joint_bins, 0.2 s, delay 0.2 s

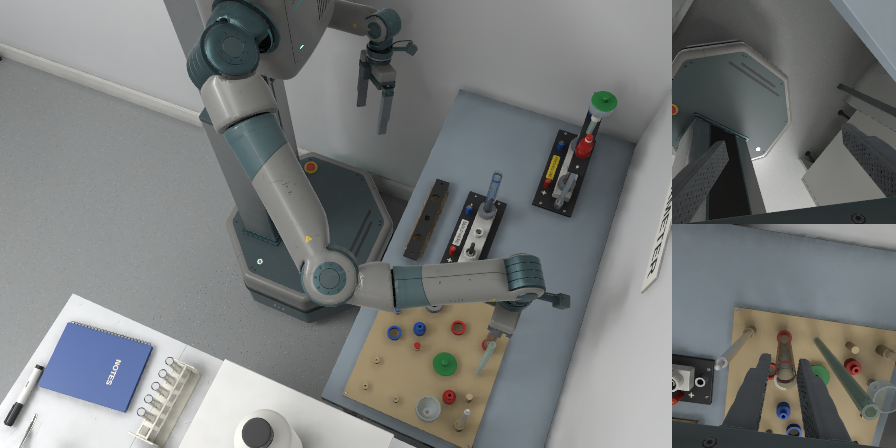R joints 56 37 -57 73 61 -92 27, 693 -345 945, 0 0 -100, 1 -100 0, 30. L joints -34 5 -8 138 -158 98 -121, 200 116 837, 3 -39 -92, 71 -64 29, 128. Torso joints 883. Base. Camera 635 -850 2309, -24 38 -89, 91 41 -6

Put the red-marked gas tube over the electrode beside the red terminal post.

130 129 129 130 129 125 129 0 128 128 128 128 128 128 128 255 128 128 128 128
